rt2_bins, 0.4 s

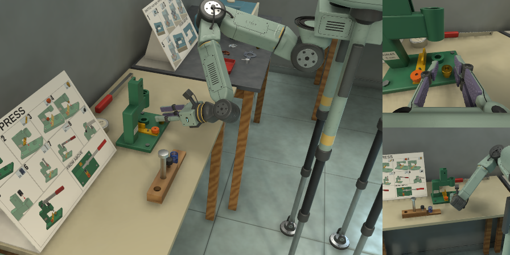R 671 250 53, 92 -17 -36, -18 -98 0, 35. Base. Camera 299 1324 788, 20 -80 -57, -96 -27 4

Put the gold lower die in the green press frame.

0 127 128 126 121 93 128 180 128 128 128
